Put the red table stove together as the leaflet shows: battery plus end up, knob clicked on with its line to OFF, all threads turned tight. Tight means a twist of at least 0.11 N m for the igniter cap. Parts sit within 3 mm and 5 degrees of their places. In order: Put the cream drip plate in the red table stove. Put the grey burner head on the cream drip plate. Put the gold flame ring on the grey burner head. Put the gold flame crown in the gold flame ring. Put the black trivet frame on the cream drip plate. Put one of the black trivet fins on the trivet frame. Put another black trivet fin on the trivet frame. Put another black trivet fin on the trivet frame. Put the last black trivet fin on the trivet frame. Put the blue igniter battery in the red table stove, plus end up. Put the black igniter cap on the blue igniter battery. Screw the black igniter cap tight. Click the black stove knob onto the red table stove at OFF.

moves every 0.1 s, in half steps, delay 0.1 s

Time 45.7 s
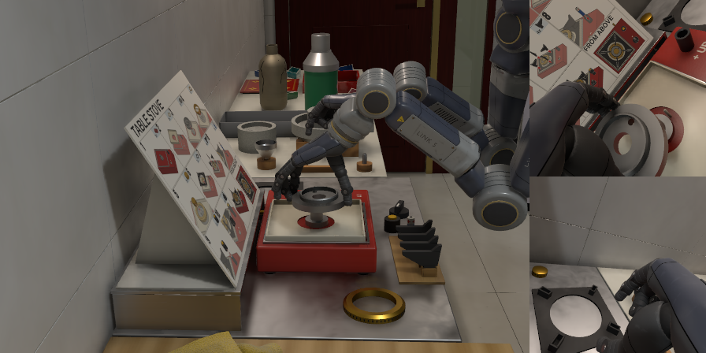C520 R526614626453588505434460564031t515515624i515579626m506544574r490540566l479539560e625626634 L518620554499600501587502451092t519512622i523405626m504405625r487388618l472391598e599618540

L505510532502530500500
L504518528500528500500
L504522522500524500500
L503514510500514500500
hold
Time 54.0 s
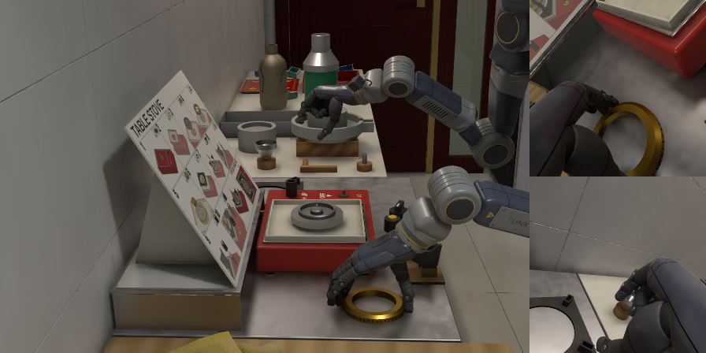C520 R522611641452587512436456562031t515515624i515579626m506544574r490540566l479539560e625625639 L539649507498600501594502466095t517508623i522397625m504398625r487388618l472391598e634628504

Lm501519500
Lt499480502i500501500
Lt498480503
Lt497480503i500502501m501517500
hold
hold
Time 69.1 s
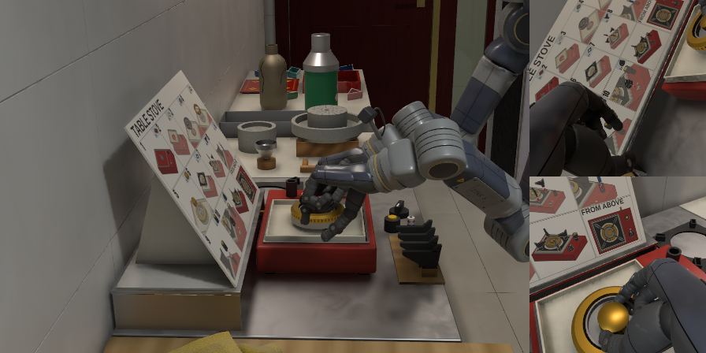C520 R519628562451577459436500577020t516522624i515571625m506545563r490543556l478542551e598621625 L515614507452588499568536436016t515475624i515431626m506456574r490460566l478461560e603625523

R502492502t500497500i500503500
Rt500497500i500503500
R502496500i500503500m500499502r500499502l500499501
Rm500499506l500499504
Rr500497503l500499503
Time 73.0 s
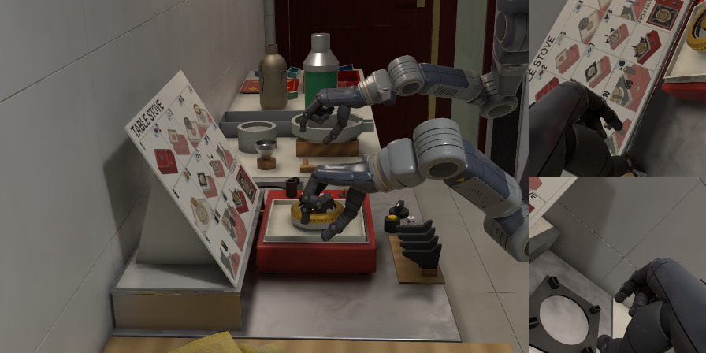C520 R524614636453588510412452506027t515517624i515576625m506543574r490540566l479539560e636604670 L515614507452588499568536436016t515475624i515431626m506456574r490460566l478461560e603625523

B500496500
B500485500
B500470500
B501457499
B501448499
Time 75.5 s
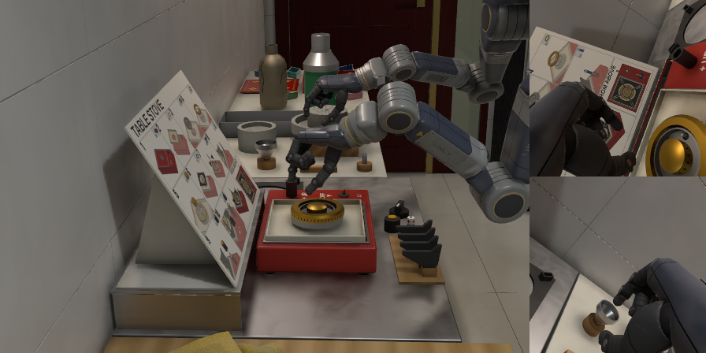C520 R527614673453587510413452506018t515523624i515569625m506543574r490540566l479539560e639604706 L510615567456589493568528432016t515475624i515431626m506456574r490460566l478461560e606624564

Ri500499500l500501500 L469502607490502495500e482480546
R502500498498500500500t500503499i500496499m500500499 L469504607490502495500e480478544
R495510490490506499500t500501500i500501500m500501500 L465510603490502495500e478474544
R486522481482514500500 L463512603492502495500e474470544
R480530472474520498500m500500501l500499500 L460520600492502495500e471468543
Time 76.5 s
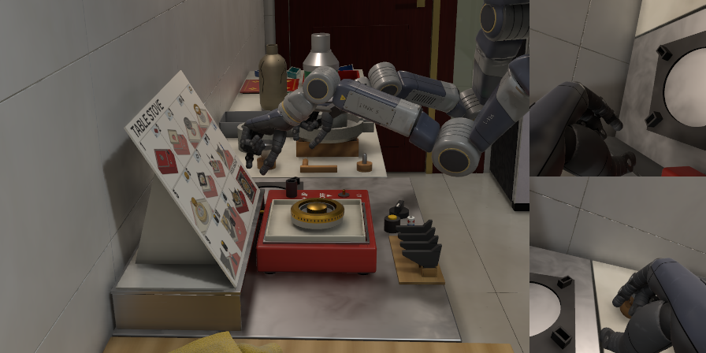C520 R518628661458589486420470552016t515525624i516569625m506543575r490540566l478539560e627620685 L487629619466591476567506426016t515475624i515431626m506456574r490460566l478461560e589606586

R475546464461530487500 L452564528494502497500
R477540470467526489500e459500485 L467552513498502498500
R484534477473520490500e467498493 L484530501
R491528485479516494500e477498494 L496510496
R497514490490510497500e488498497
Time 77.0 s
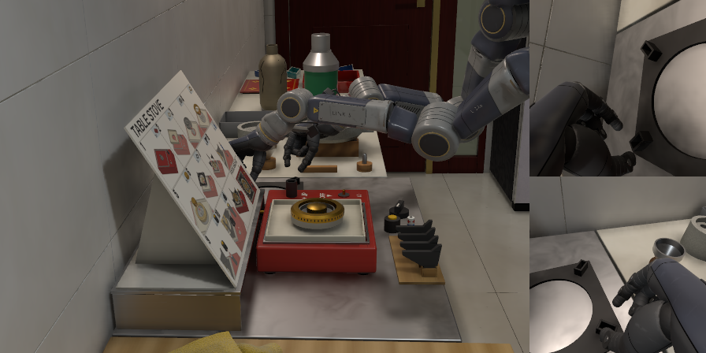C520 R512639653462587469432495573016t515525624i516569625m506543575r490540566l478539560e620621680 L479640624468591473566501425016t515475624i515431626m506456574r490460566l478461560e582601586

Re492498501 L502498496500500500500
hold
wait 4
L502498496
hold
R502500498
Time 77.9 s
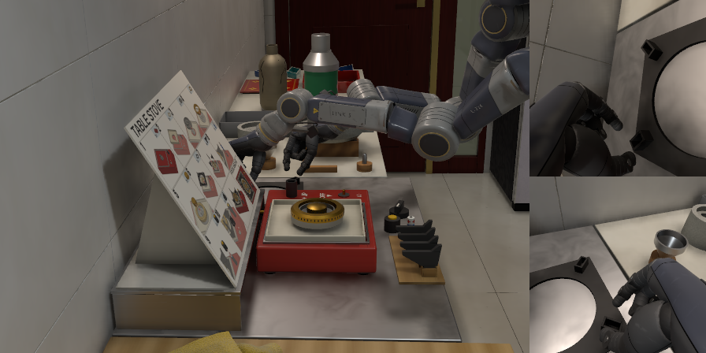C520 R512640653461587468434498575016t515525624i516569625m506543575r490540566l478539560e618621680 L479640624468591473566502425016t515475624i515431626m506456574r490460566l478461560e582601586

hold
hold
R502514500 L504512498
R502528500 L504528500
R502532498498498498500 L504532500
R502528498 L502526498
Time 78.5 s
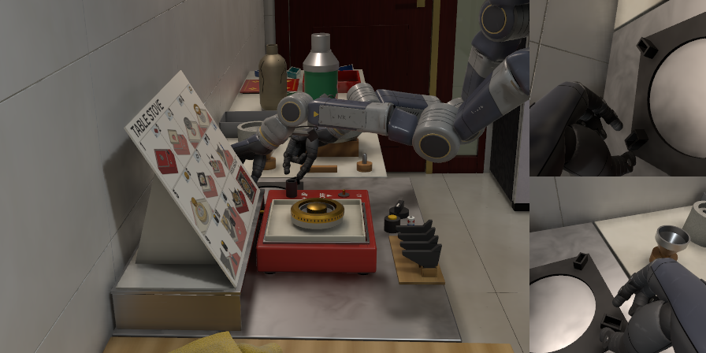C520 R512643653461587468434498575016t515525624i516569625m506543575r490540566l478539560e620622679 L479643624468591473566501425016t515475624i515431626m506456574r490460566l478461560e582601585

R502516498500500500500 L502516498
hold
hold
Rt499499500
R502498498t499503500i499496500 Lt500495500i500505500
Rt499504500i499495500 Lt500494500
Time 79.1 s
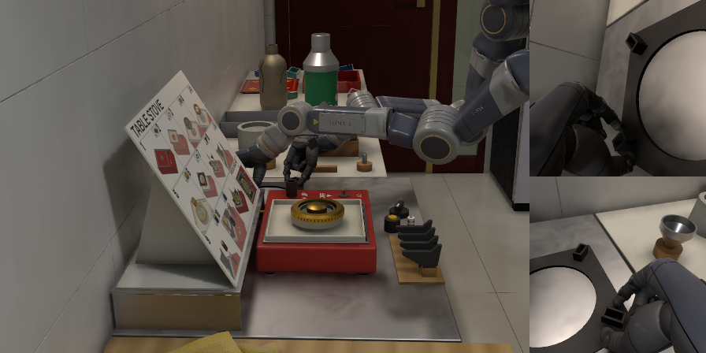C520 R512647653462587467433499575016t516526624i516569625m506543575r490540566l478539560e621623677 L479647624468591473567502425016t515475624i515431626m506456574r490460566l478461560e582602585

Ri500495500 Li500506500
Rt500504500i501494500 Lt499495500i500506500
Rt500504500i501494500 Lt500496500i501506500
Ri501494500 Lt500496500i501506500
Rt500504500i500499500 Lt500496500i500501500
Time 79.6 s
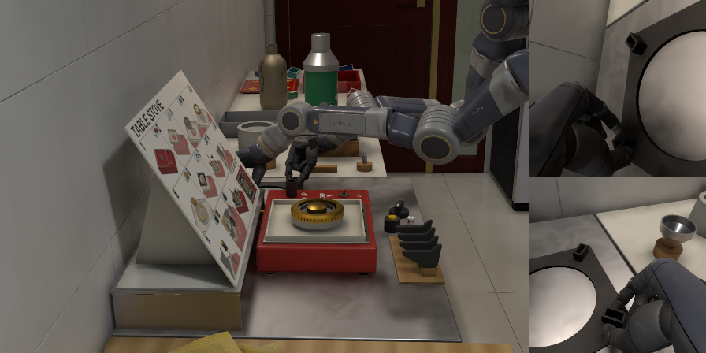C520 R512647653462587467433499575006t515531624i516561626m506543575r490540566l478539560e621623677 L479647624468591473566502425004t515467624i516439626m506457574r490460566l478461560e582602585

Rt500504500 Lt501496499i501507498
Rt500503499i501494498 Lt501486495i502516494m500500498r500500498l501500498
Rt501511496i503483494m500500497r500500498l501501498 Lt502478491i504525489m500500497r500500497
Rt502520492i504475490r500500497 Lt503475489i505526488m500500497l501500497
Rt502524490i504474488m500500497r500500497l501500497 Lm500500497r500500497l501500497
R502496498i503475489m500500497r500500497l501500497 L504496500m500500497r500500497
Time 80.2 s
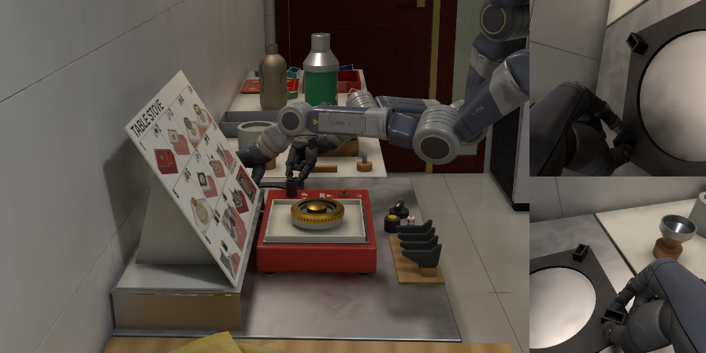C520 R512647653462587467433499575002t516534624i518558625m506543572r490540564l479540558e621623677 L479647623468591473567502425001t516465624i517442626m506456571r490460563l479461557e582602585

R502480498m500500497r500500497 L504480500m500500497r500500497l500500498
R504462498m500500497r500500497l500500498 L506462498m500500497r500500497l500500498
R520448494t502523491m500500497r500500497l500500498 L520446496
R537442491e506498503 L538442493m500500497r500499497l500499498
R547440486i503475488m500500497r500501497l500501498e510500501 L547438488
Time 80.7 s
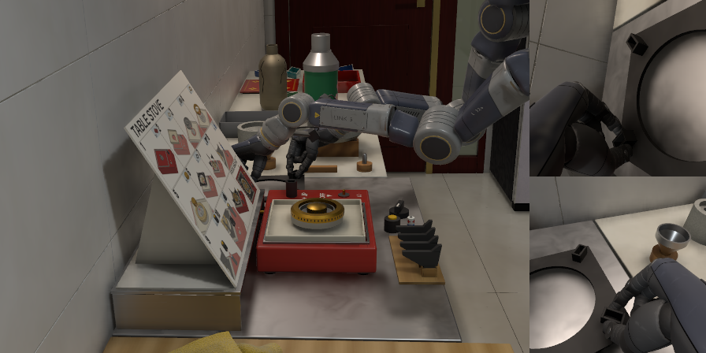C520 R513641653462587467433499575002t516534624i518558626m506544568r490540560l479539554e620623678 L481641623468591473566502425001t515465624i516442625m507456567r491460559l479461554e584603585

R549440482e506502499 L547438484m500500497l500499498
R546442476t503523490m500500497l500501498e498500500 L545440480m500499498r499499499
R544442474e488496503 L544440474500500500500
R541440466500502500500m500501498r499501499l500501499e476492506 L541440466
R541440460e462490507 L541440460m500500499r500499499l500499499
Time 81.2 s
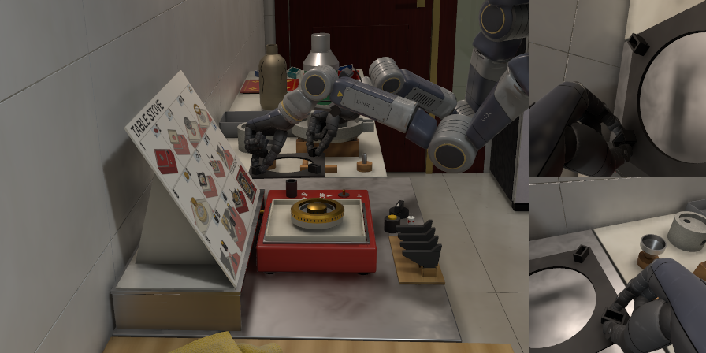C520 R526624647462587468434499575002t515534624i516558625m507544564r490541557l479541552e620622678 L494624618467591473566502425002t515465624i516442625m507455563r490459557l479460552e592608586

R538440453e450486506 L536440453e508502503
R534442447i504476489r500502499e436480503 L534442447
R529446441e425474496 L529444439
R527450436e419472487 L527450434500502500500
R522454428e414468475 L522454430
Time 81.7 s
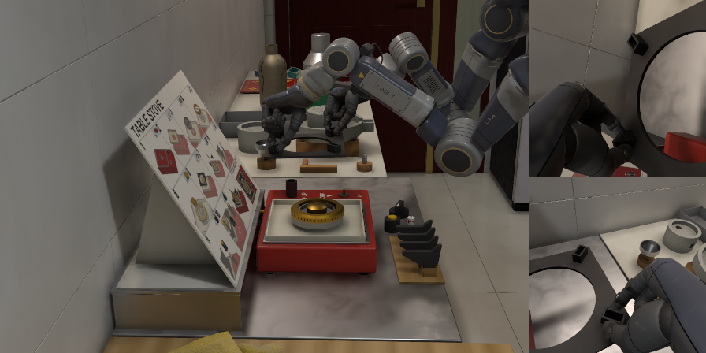C520 R535610634462587468434499575002t516534624i518558626m507545563r490543556l478542551e603617677 L502609605467590473566502425002t515465624i516442625m507455563r490458556l478459551e593610585

R518456426500500502500e425478448 L518460430
R509462435498498504500e474516402 L511470445
R507482459500500500500e526544379 L509482463
R508498473e536536407 L508486473500500498500
R506498475e519516440 L506488475
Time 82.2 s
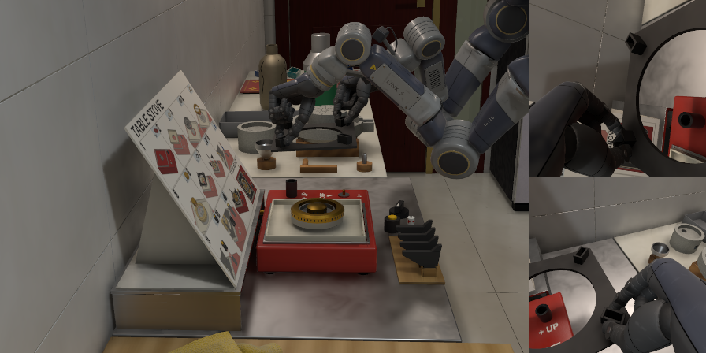C520 R538601619461586468434499575002t516534624i518558626m507545563r490543556l478542551e597619659 L505603591466590474566502425002t515465624i516442625m507455563r490458556l478459551e591609583

R504492474e510506449 L506488473
R503490464500500500500e509504439 L505488465
R503488442e508498425 L503486444
R504490423e506492423 L504490423
R501498416e501488438 L501496418
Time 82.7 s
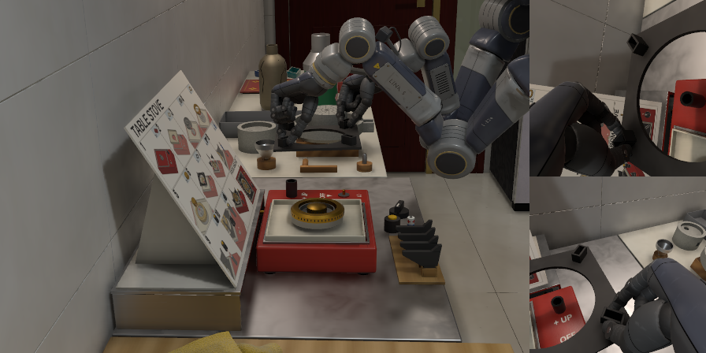C520 R539600608462587468435499576002t516534624i518558626m507545563r490543556l478542551e601620637 L506600579467591474566502424002t515465624i516442625m507455563r490458556l478459551e587609580

R499506416 L499508418500502500500
R497518422 L495518422
R496528428 L494528428
R495540436 L495540438
R495546446 L496548448
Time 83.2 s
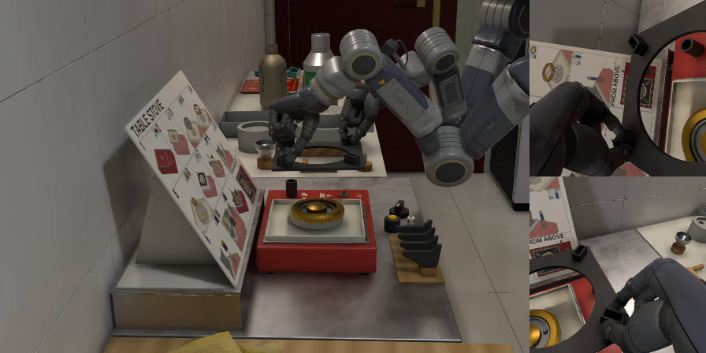C520 R537605586461587468435499576002t516534624i518558626m507545563r490543556l478542551e601618629 L504605557467591474565502424002t515465624i516442625m507455563r490458556l478459551e584611572

R496552458t504523491 L497550460e515518483
R498552472 L498552472e519518488
R498552482 L499552484e523520488
R499550490 L501550492e525518490
R501546494 L502544496
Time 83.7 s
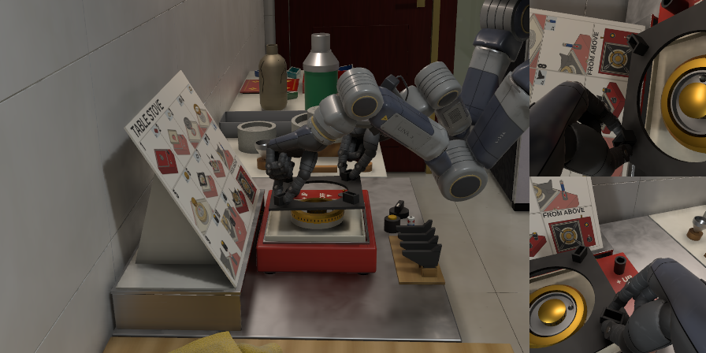C520 R536620577461587468435499576002t517534624i518558626m507545563r490543556l478542551e605621630 L503620548467591474565502424002t515465624i516442625m507455563r490458556l478459551e590617568

R502534498500502500500 L502534500
R502516500 L504516502
R502502502
hold
hold
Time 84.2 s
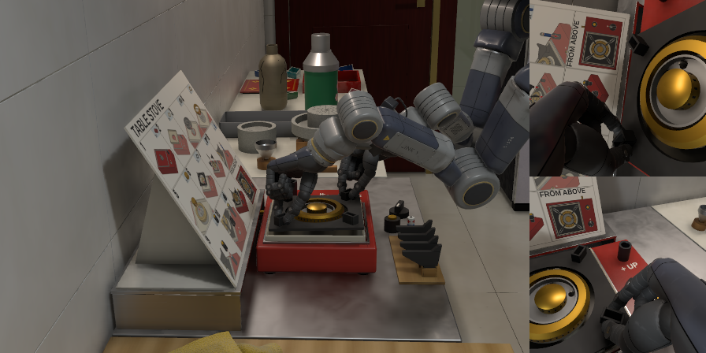C520 R536627576461587469435499576002t517534624i518558626m507545563r490543556l478542551e607622631 L503626548467591474565502424002t515465624i516442625m507455563r490458556l478459551e593619567

R502496502500500502500 L502496504
R502494504502500504500 L501496508502502502500
R502496506 L501496508504502504500
R502502504502500502500 L502500506
R502506502 L504504502
R502508502 L504506502
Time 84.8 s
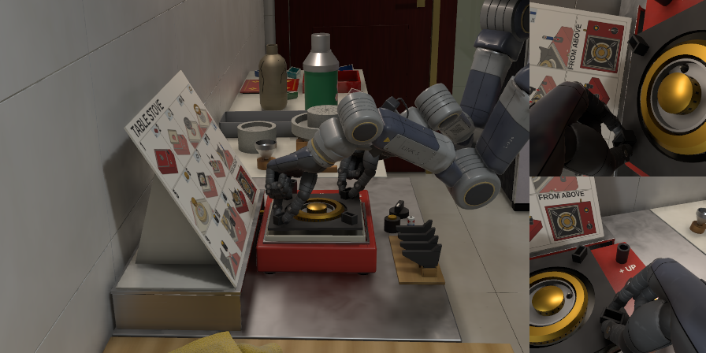C520 R536627577460587470436496576002t517534624i518558626m507545563r490543556l478542551e607622631 L502627549465591476564504423002t515465624i516442625m507455563r490458556l478459551e594619566

R502508502 L502508502
R502506502 L502508502
R502506500 L504506502
R504508500 L504506502
R504508500 L504506502
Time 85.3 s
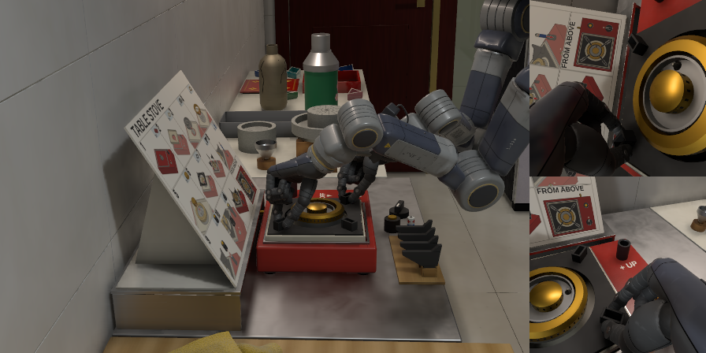C520 R536630577460587470436496576002t517534624i518558626m507545563r490543556l478542551e608622632 L502630549465591476564504424002t515465624i516442625m507455563r490458556l478459551e595620566

R502506502 L504506502
R502504502 L504504502
R502502502
Lt505476490r500499499
hold
